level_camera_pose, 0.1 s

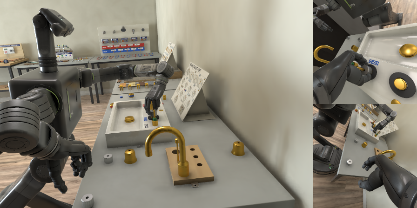R -228 340 453, 1 100 1, 30 -1 95, 42, tips 15 18 124, 24 76 125, 6 76 125, -10 40 66, -22 39 60. L -42 408 1053, 0 100 1, 60 -1 80, 28, tips 16 -25 124, 24 -68 125, 7 -69 126, -10 -42 57, -22 -41 52. Base. Camera 519, -2 33 94, 100 6 0
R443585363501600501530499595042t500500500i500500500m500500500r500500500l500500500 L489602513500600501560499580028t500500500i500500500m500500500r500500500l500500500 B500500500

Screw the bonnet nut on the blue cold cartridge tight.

R443585363500600501530499595042i500499500 L490602513500600500581500558029t500502500i500499500m500499500r500501500l501501501
